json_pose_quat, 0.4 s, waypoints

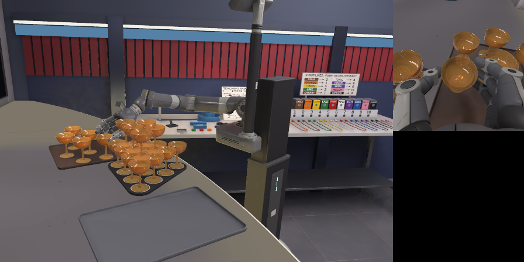R 356 701 107, 3 82 -57, 100 -4 0, 76, tips 0 -49 176, 30 43 178, 0 50 178, -30 44 178. Base. Camera -957 1402 575, 68 -67 -29, -69 -72 3
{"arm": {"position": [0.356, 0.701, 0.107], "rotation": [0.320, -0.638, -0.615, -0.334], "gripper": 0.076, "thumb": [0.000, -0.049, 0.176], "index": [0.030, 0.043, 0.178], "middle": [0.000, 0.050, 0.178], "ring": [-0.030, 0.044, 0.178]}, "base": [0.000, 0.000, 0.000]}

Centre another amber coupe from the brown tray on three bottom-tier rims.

{"arm": {"position": [0.354, 0.692, 0.120], "rotation": [0.320, -0.638, -0.617, -0.331], "gripper": 0.060, "thumb": [0.000, -0.046, 0.175], "index": [0.030, 0.044, 0.178], "middle": [0.000, 0.045, 0.178], "ring": [-0.030, 0.045, 0.178]}}
